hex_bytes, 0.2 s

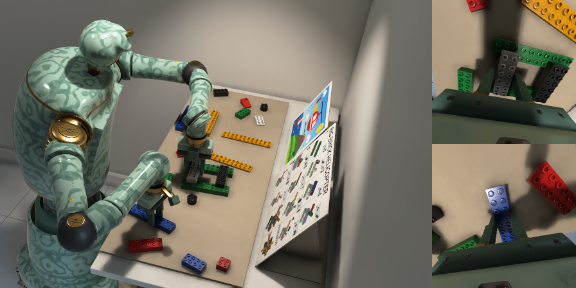R -110 1056 1009, 1 100 0, -50 0 -87, 30. L 0 1038 1223, 0 100 0, 99 0 -17, 40. Base. Camera 1084, 4 60 80, 100 -7 0

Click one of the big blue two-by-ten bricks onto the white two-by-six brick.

8027F67BB800800800FEE8008037DC800800800A1C800800800
